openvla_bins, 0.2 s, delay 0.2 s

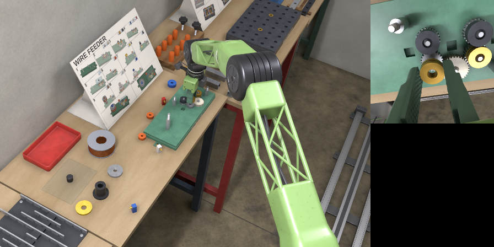R 24 -94 1882, -9 69 72, 39 -64 66, 29. Base. Camera 1352, 9 -69 -72

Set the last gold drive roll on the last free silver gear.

127 130 130 128 128 128 46 128 128 128
